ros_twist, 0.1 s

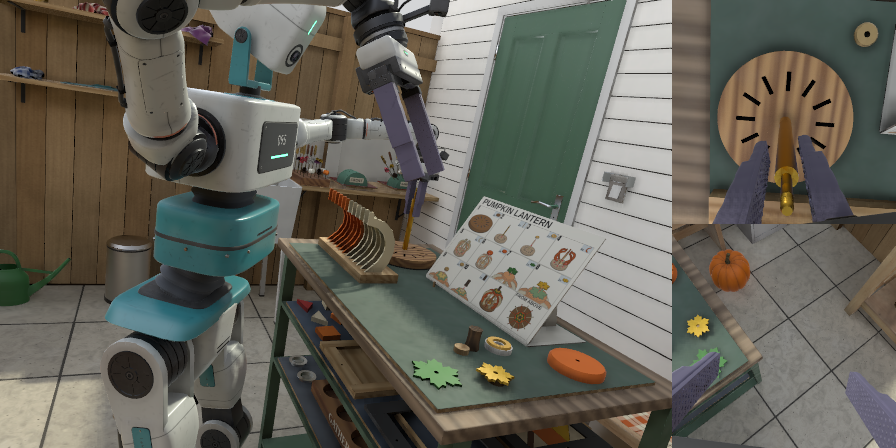R 442 -252 401, 49 -9 -87, -17 -99 0, 128. L 407 640 172, 1 1 -100, 74 -67 0, 30. Base. Camera 459 -904 459, -18 95 -24, 96 22 16

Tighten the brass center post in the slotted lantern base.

right_twist: {linear: {x: 0.000, y: 0.000, z: 0.000}, angular: {x: 0.00, y: 0.00, z: 0.00}}
right_gripper: {position: 0.128}
left_twist: {linear: {x: 0.004, y: 0.000, z: -0.002}, angular: {x: 0.04, y: -0.02, z: 2.18}}
left_gripper: {position: 0.030}
cmd_vel: {linear: {x: 0.000, y: 0.000}, angular: {z: 0.00}}
